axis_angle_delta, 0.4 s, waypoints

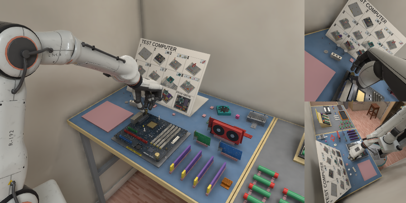R 648 257 58, 0 0 -100, 96 28 0, 16, tips 21 48 176, 34 85 178, 9 85 178, -14 57 92, -31 57 82. Base. Camera 165 -453 667, 49 67 -56, 79 -61 -4

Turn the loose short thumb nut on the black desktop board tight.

position: -0.1 -0.1 -0.1; rotation: 0.01 0.02 1.00 14.1; gripper: 1.6; thumb: 0.0 0.0 0.0; index: 0.0 0.1 0.1; middle: 0.0 0.0 0.0; ring: 0.0 0.0 0.1; little: 0.1 -0.1 0.2
base: 0.0 0.0 0.0
